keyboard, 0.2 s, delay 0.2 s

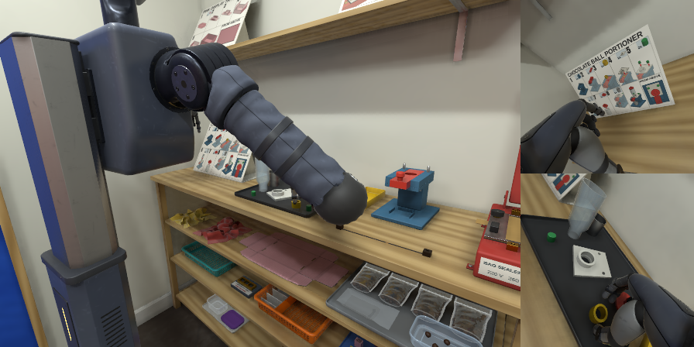R 110 308 853, 0 100 0, 29 1 96, 45, tips 15 17 124, 24 77 125, 6 77 125, -9 40 66, -21 39 60. L -302 100 1163, 0 100 1, -31 1 -95, 72, tips 15 12 123, 15 -105 123, 6 -44 74, -10 -40 66, -21 -39 60. Base. Camera 348, -1 25 97, 100 4 0

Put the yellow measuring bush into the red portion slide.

R> d1 f2 x15 thumb 0 3 0 index 0 -4 0 middle 0 -4 0
